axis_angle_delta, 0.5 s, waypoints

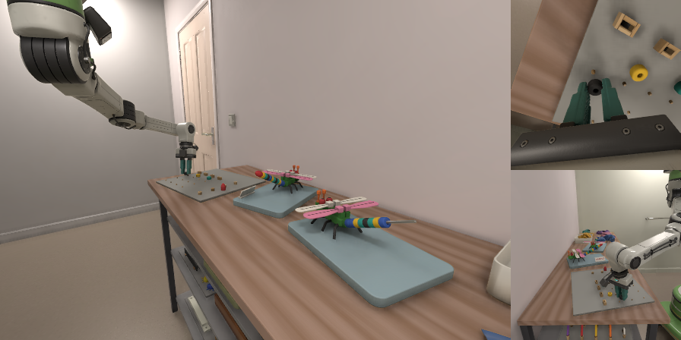R 844 268 38, -18 -10 -98, 52 -86 0, 21. Base. Camera 157 -778 325, 75 62 -23, 63 -77 -1

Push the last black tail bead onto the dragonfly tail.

position: 2.7 -9.3 11.3; rotation: 0.48 -0.52 0.70 31.9; gripper: 1.3
base: 0.0 0.0 0.0
